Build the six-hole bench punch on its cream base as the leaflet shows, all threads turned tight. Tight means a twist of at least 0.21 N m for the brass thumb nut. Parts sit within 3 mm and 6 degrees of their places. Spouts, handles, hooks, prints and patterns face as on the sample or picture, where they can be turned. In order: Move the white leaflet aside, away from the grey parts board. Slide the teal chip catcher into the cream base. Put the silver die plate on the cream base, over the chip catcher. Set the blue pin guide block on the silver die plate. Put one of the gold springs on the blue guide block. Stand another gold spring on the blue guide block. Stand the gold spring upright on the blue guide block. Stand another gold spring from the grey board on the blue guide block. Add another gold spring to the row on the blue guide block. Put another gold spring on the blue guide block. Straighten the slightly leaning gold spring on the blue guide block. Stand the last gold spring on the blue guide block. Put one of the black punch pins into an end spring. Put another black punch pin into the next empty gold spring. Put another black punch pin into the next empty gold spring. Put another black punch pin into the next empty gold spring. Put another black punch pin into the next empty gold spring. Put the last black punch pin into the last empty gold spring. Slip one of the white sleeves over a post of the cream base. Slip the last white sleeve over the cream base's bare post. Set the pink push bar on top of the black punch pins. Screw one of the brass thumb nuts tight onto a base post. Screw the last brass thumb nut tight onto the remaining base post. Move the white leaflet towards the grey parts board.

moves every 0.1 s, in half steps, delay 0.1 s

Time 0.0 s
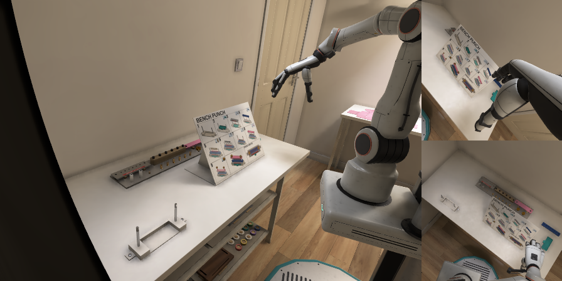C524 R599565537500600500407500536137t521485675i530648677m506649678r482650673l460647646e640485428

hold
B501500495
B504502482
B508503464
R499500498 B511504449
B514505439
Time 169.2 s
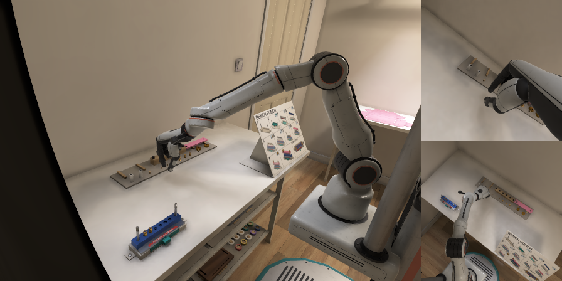C524 R462629474493599507424490564005t522547677i523586678m509562606r486557594l470556584e587521439

R506502605500500503500
R507500600
R508500593
R505500578
R505500565
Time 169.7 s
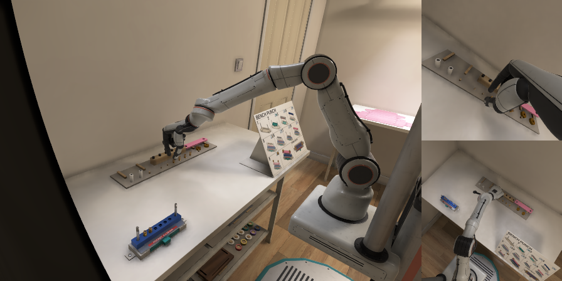C524 R464631501492599506424490564005t522547677i523586678m509562606r486557594l470556584e585524449

R502498545
R504498531
hold
R502496504
hold
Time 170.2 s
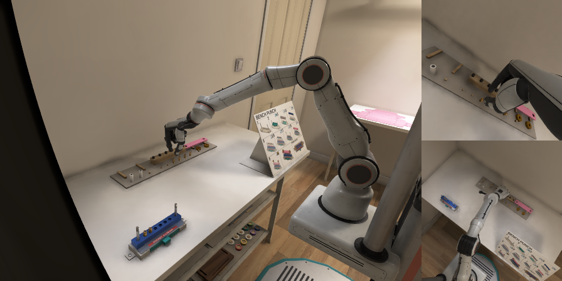C524 R464631510492599507424490564005t522547677i523586678m509562606r486557594l470556584e584526454

hold
hold
hold
R504498498
hold
R502498497
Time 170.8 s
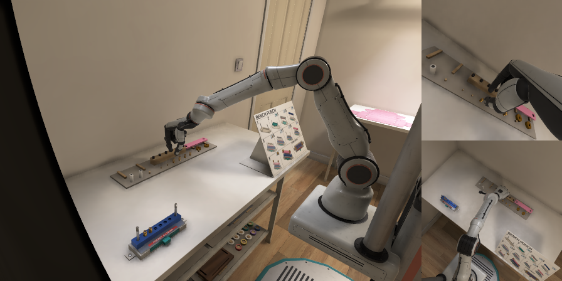C524 R464631510492599507424489564005t522547677i523586678m509562606r486557594l470556584e584526453

R501498498
hold
hold
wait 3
R503504500
R504512501
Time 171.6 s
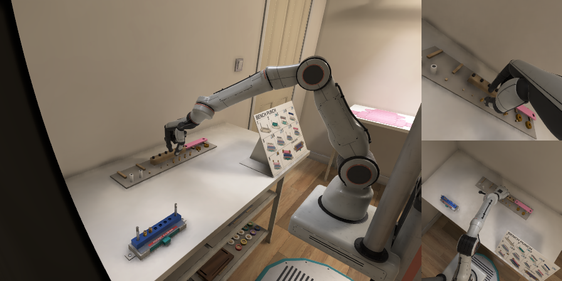C524 R464631510492599507424489564005t522547677i523586678m509562606r486557594l470556584e584526453

R504524501499500502500
R503530502
R504532501
R503530500
R503520500
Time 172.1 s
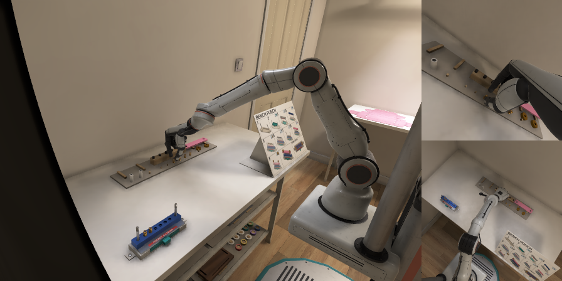C524 R464639510492599506424489564005t522547677i523586678m509562606r486557594l470556584e582527454

R503514500
R503506500
hold
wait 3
Rt500505500i500494500
hold
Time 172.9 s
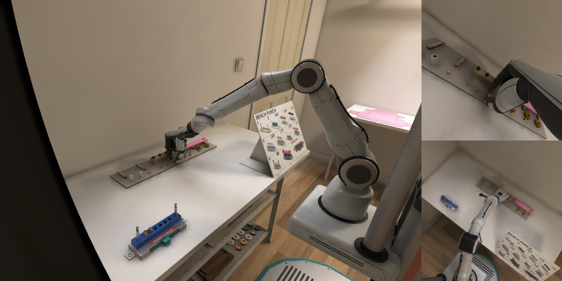C524 R464642510491599507424489564005t522547677i523586678m509562606r486557594l470556584e581528455

Ri501494500
Rt500504500i501494500
Rt500502499i501496499m500500499
Rt501506498i501493497m500500497r500500497l500500498
Rt501510497i501490496m500499495r500500496l501500496
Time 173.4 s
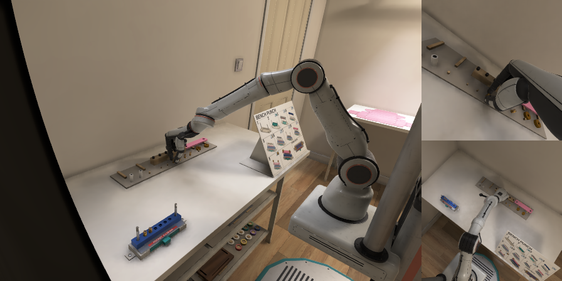C524 R464642510491599507424489564000t522552677i523579679m509562606r486557594l470556584e581528455

Rt501510497r500500496
Rt501510497m500500495r500500496l501501496
Rm500500495r500500496l501501496
Rt501506498i501494498r500501496
Rt500504499i500496499m500500496r500501496l500501497
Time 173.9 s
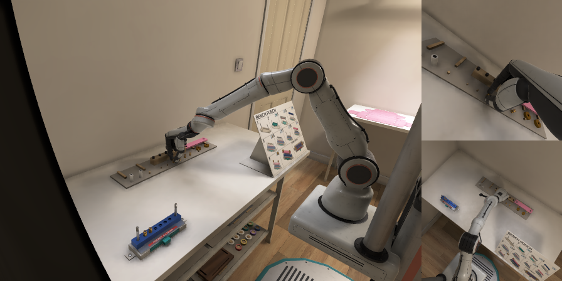C524 R464642510491599507424489564000t522553676i523579678m509561598r486557588l470556579e581528455

Rm500501497
R502494501i501496499r499502498
R502486501m500501499
R501474498
R504464495
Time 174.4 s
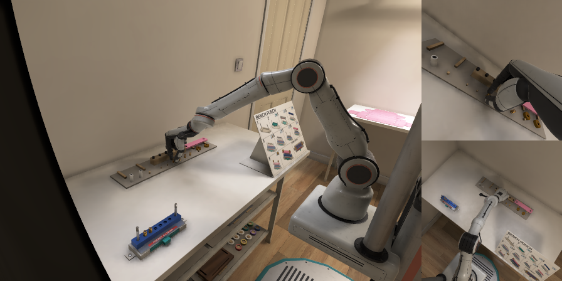C524 R464641510491599507424489564000t521552676i523579679m509562594r486558584l470558576e581528455

R505464478501500498500
R503468451502500497500
R502478427502500497500t501505499i500495498m500500501r500500501l500500501
R501488409504500495500t501506498i500494498m500500499r500501500l501500500
R502494397504500495500t502507498i501493498m500500498r500501498l500501499
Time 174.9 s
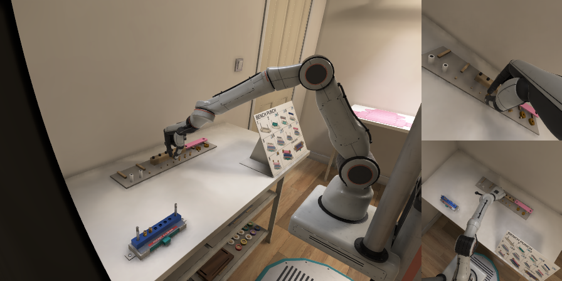C524 R464632501492599508424489564000t521552677i523579678m509563594r486559584l469558576e585524450

R502494394504500495500t502508498m500501497r500501497l500501497
R502494397504500495500t501509497i501491497m500501497r500501497
R502494394504500495500t501510497m500501497r500501497
R503494393504500495500l501501499
R504496396504500495500m500500498r499501498
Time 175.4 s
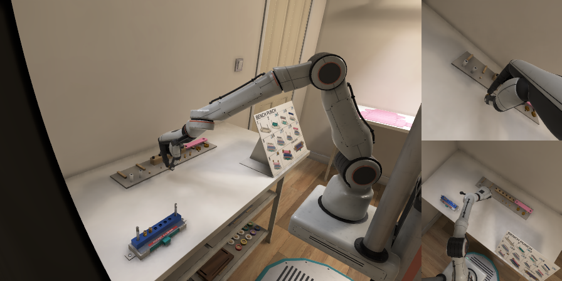C524 R464631473496599513424489564000t522552676i523578678m509564591r486560581l469559573e586522439

R501496396505500494500
R502494394
R502494394502498494500
R501494399504498495500
R501494396504500495500
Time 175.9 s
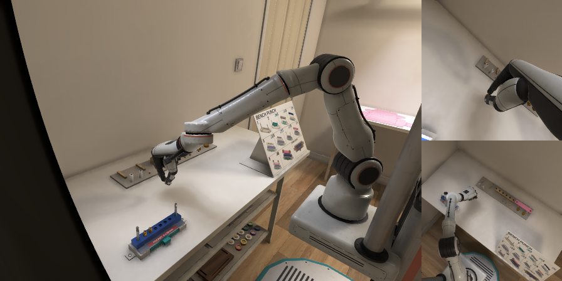C524 R465630445500599517424489564000t522552676i523579678m509564589r485561580l469560573e585522428

R502494394504500495500
R502494397504500495500
R502494394504500495500
R501496399502500494500
R502496404502500494500
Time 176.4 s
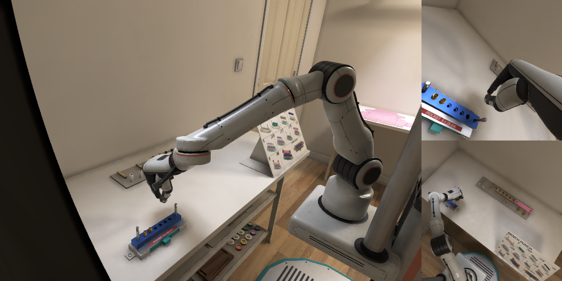C524 R465629417503598522423488563000t522552676i523579678m509564589r485561580l469560573e581527417

R501496419504500495500
R501494432
R501496450501498498500
R502496468
R502498481t501508498i501492498
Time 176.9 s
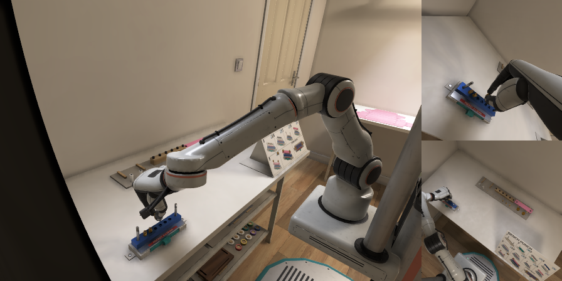C524 R465628396506597525423489563000t522552676i523579678m509564589r485561580l469560573e577533407

R502498494498500499500t501507498i501493498
Rt501504499i501496499m500499501r500500501l500499501
Rm500499503r500499502l501499502
Rm500499504r500499503l501499503
Rm500499504r500499503l501499502
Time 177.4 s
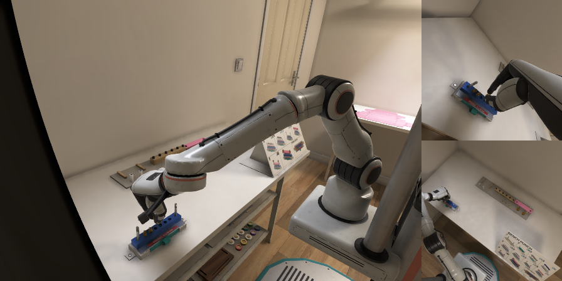C524 R465628393507597525423490563000t522552676i523579679m509563590r485560581l469559573e577534406

hold
R500498503
hold
hold
hold
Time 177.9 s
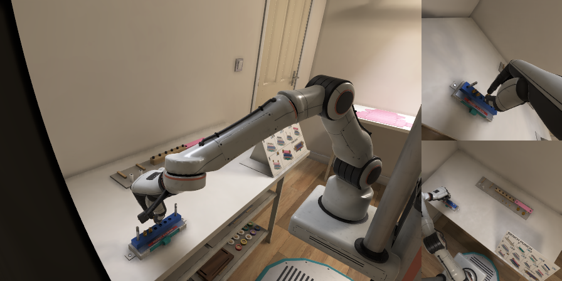C524 R465628393507597525423490563000t522552676i523579679m509562594r486559583l469558576e577534406

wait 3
R502504501
R503510500
R503518500
R503520500
R503518500
R504514498502502501500
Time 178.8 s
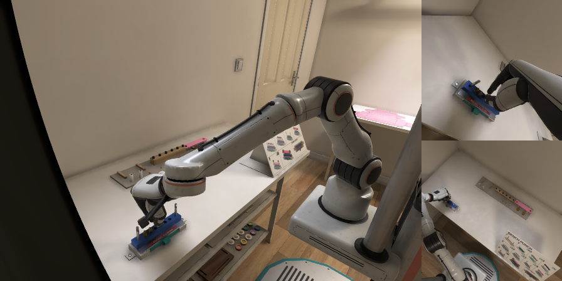C524 R465631393507597525423490563000t522552676i523579679m509562594r486559583l469558576e576535405

R501508498
R500504497500500500500
R500500497
R500500497
R500500500496500502500
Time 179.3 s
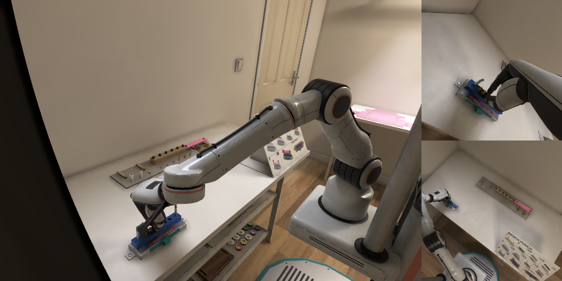C524 R465634393507597525423489563000t522552676i523579679m509562594r486559583l469558576e575536404

R503500502493500505500
R507498508487500513500
R508498509482500516500
R510498510482500516500i500495498r500500501l501500501
R508500509484500513500
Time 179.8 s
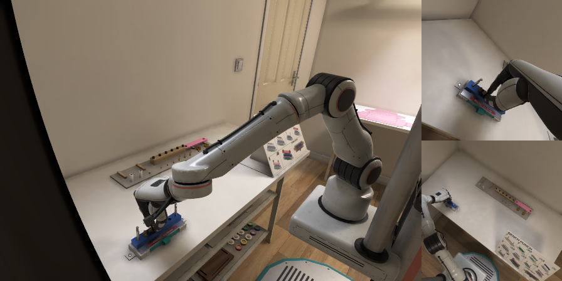C524 R465634393500599516424489564000t522552676i523579679m509562594r486559583l469558576e579532408

R506498505i500496498
hold
R502498501500500500500
R502500501
Rt501503499i501497499
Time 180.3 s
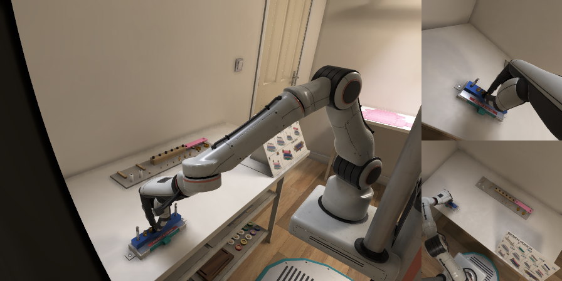C524 R466635393494599509424489565000t522552676i523579678m509562594r486559584l469558576e582528410

Rt500501500i500499500
Rt500499500i500501500
Rt500499500
Rt500498500i500502500
Rt500497500i499503500
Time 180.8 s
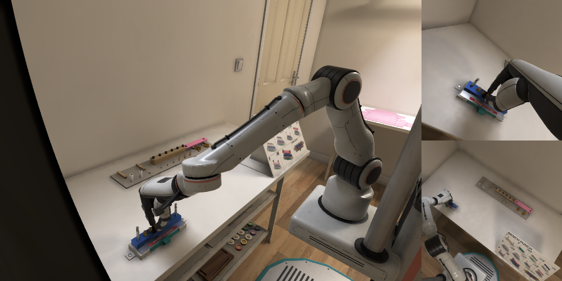C524 R466635394494599509424489565000t522551677i523580678m509562594r486559584l469558576e582528410

Rt500497500i499503500
Rt500497500
Rt500499500
Ri500502500m500500502r500499501l500499501
Rm500498505r500498504l500499502
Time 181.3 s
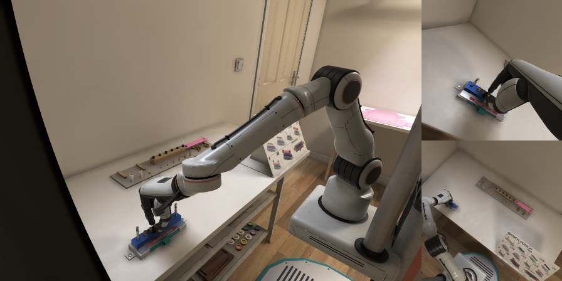C524 R466635394494599510424489565004t522547677i522583678m510562594r486559584l469558577e582528410

Rm499499508r500497505l500500504
Rm499500507r500498505l500501504
Rr500500503l500500504
Rm500501503r500500503
R502496501
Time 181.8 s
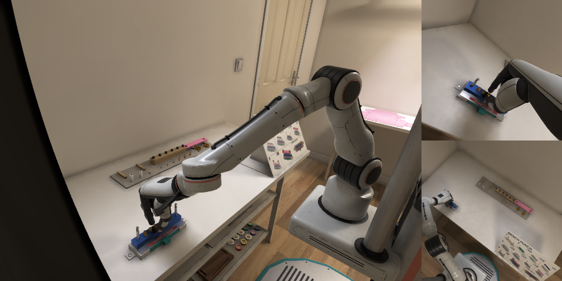C524 R466635394494599510424489565005t522547677i523585678m509562603r486556590l469557581e582528410

R502488501r500500503l501499501
R502476501m500500501r500501502l501499501
R502460507
R504452521l501499501
R505464552
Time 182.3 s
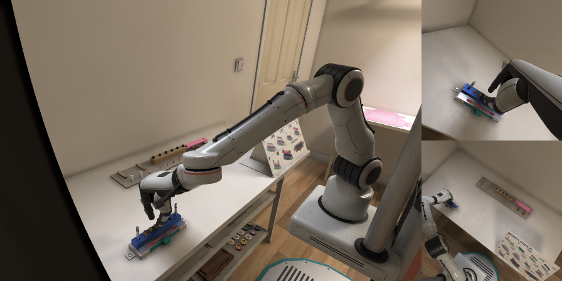C524 R466630394494599510424489565005t522547677i523585678m509562605r486557594l469556584e583527411

R505486581
R507500597499500502500t499500500
R507502607499500502500
R506502605
R505502606
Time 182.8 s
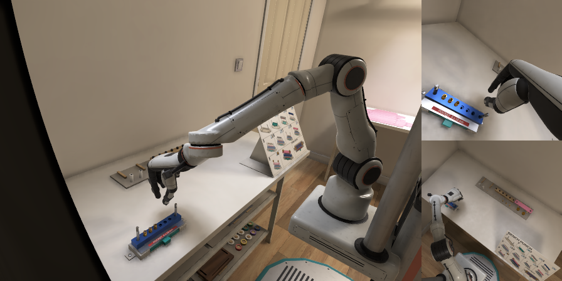C524 R467626418493599509424489565005t521547677i523585678m509562605r486557594l470555584e589521421

R507502607
R508504606499500502500
R508502606
R507502607
R506502605
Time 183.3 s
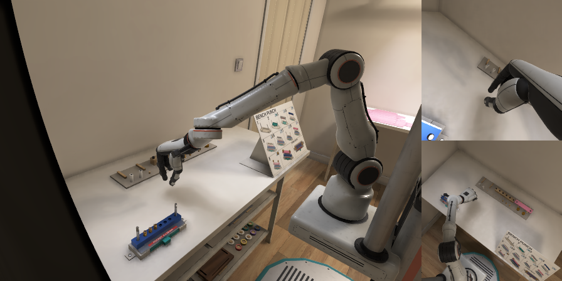C524 R468628444493599508424490564005t521547677i523585678m509562605r486557594l470555584e592519430

R507502607
R506502605
R506502605500500503500
R506502605
R508502609
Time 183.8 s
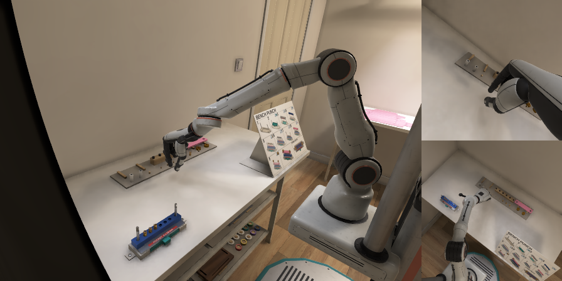C524 R469629476493599507424490564005t521547677i523585678m509562605r486557594l470555584e592519439

R508502606
R506502605
R506500605500502503500
R507500595
R506500579
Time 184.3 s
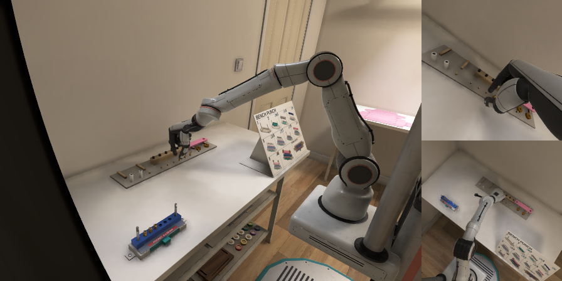C524 R470631504492600506424490564005t521547677i523585678m509562605r486557594l470555584e589521449

R505500565
R504498544
R503498528
R503498515
hold
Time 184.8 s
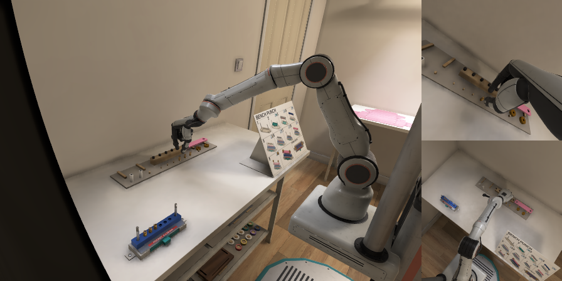C524 R471631517492599506424490565005t521547677i523585678m509562605r486557594l470555584e587524455

hold
hold
hold
hold
R502498497
hold
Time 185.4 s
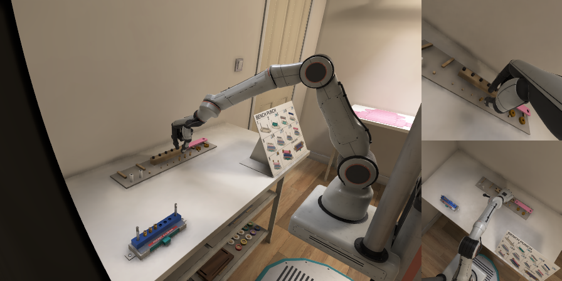C524 R471631518492599507424489565005t521547677i523585678m509562605r486557594l470555584e587524455

hold
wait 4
R501504498
R501512498
R500524500500498500500
R500530500
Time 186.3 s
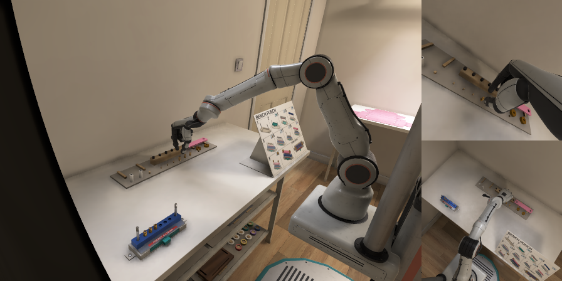C524 R470633517492599507424489565005t521547677i523585678m509562605r486557594l470555584e587524455

R502532501
R503528500
R503522500
R503514500
R502504501
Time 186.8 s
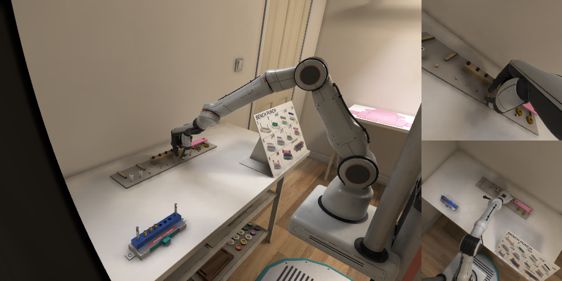C524 R470641517492599507424490564005t521547677i523585678m509562605r486557594l470555584e584527457

hold
hold
hold
Rt500505500i500495500
hold
Rt500505500i500495500
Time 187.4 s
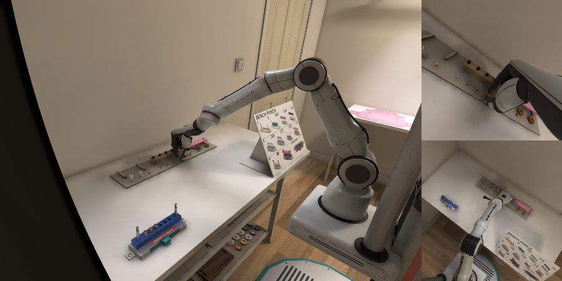C524 R470642517492599507424489564002t521549677i522583678m509562605r486557594l470555584e583527457

Rt500505500i500495500
Rt500502499i500497499
Rt501505498i501494498m500500498r500500497l500500498
Rt501509497i501491496m500499495r500500496l501500496
Rt501510497r500500496l501501496
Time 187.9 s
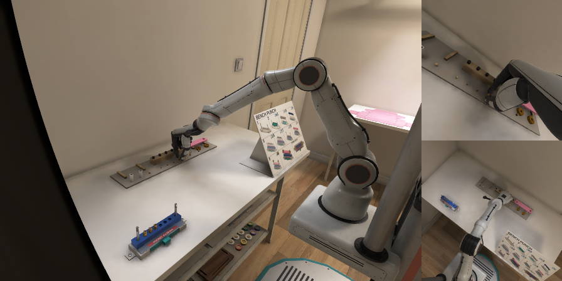C524 R470642517492599507424489564000t521552676i523579678m509562604r486557593l470555583e584527457

Rt501510497i502491497m500500495r500500496l501501496
Rm500500495r500500496l501501496
Rr500500496
Ri501491497m500500496r500501496l500501497
R501498498m500500496r500501496l500501497
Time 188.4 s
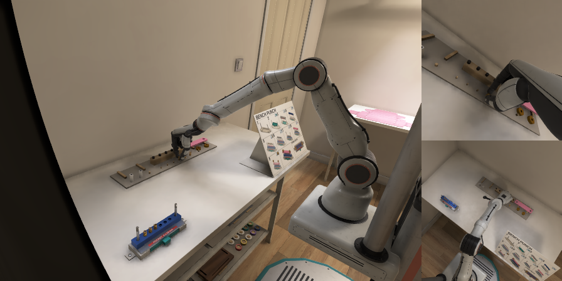C524 R470642517492599507424489564000t521553676i524579678m509562597r486557586l470557577e583527457

R501494498
R503486500m500500496r499501496l500501497
R501474498
R499462494m500501497r499502498l500501498
R494460475
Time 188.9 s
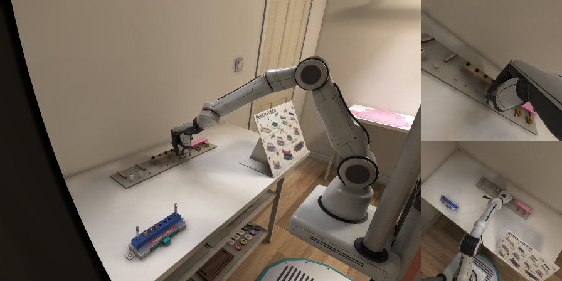C524 R470638517492599507424489564000t521553676i523579678m509562591r486558581l469558573e584526457

R484470449502500497500m500502498r500502499l500501499
R474482423504500495500
R471490405504500495500r500502499
R474492398505500497500
R475494393505500497500
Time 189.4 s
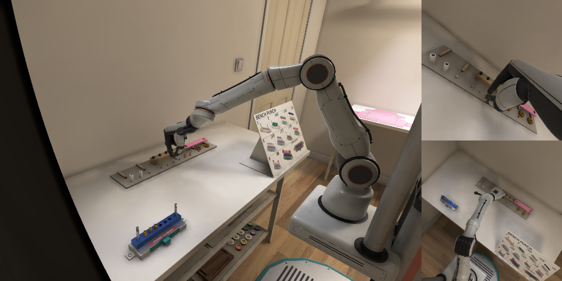C524 R464632499494599509424489564000t521553676i523579678m509564589r486561580l469560572e585524450

R481494395504500495500
R486494395504500495500
R491494393504500495500
R498494393504500495500
R505494391504500495500
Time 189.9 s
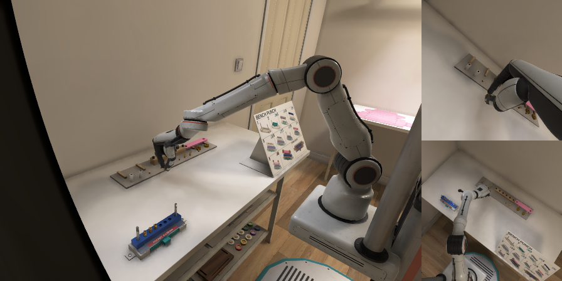C524 R460631470498599515424489564000t521553676i523579678m509564589r486561580l469560572e582524439

R511494393504500495500
R513494393504498495500
R514494396504498495500
R515494394501500496500
R516494393502500494500
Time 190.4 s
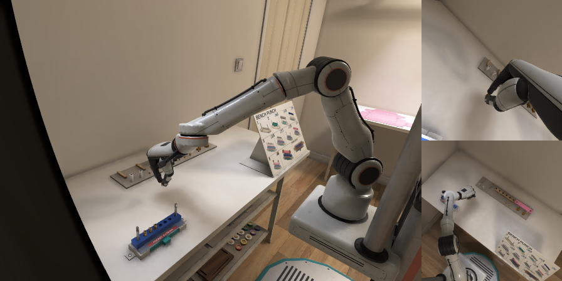C524 R462630441501598519423488563000t521553676i523579678m509564589r486561580l469560572e583524428

R515494394504500495500
R513496393504500495500
R515496394502500494500
R514494399502500494500
R512494410504500495500
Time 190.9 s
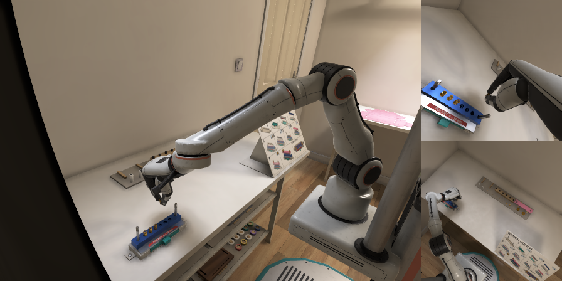C524 R466629416504597522423489563000t521553676i523579678m509564589r486561580l469560572e581527416

R510496426
R507498447501500496500
R505498465
R505498481
hold
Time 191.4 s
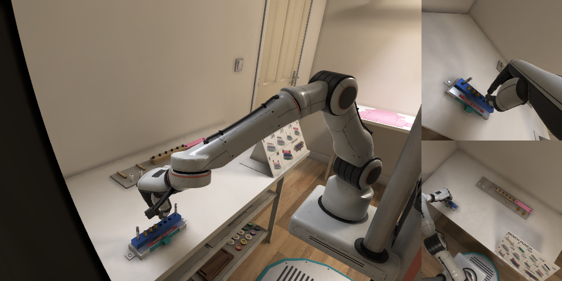C524 R468628397507597525423489563000t521553676i523579678m509564589r486561580l469560572e579531408

hold
hold
hold
hold
R500498503
hold
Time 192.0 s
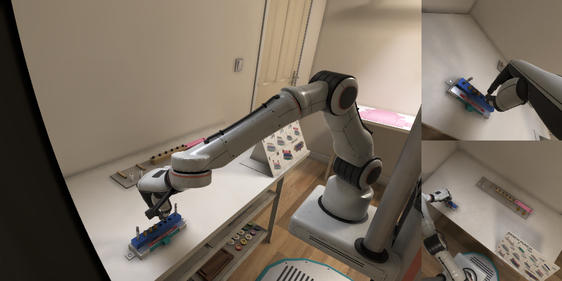C524 R468628397507597525423490563000t521553676i523579678m509564589r486561580l469560572e579531408

hold
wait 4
R502504501
R503512500502498501500
R503518500
R504520498
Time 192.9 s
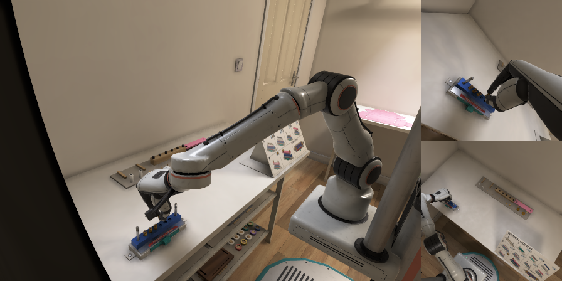C524 R468629397507597525423489562000t521553676i523579678m509564589r486561580l469560572e579531408

R503516500
R501512498
R501506498
R501504498
R498500499
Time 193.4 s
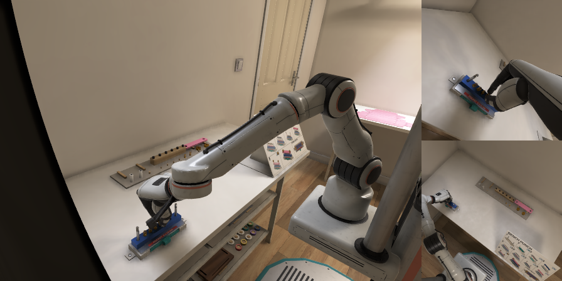C524 R468633396507596525422489562000t521553676i523579678m509564589r486561580l469560572e578533407

R498500499
R501500498498500503500
R502500501492500507500
R505498507486500512500
R510498510482500516500
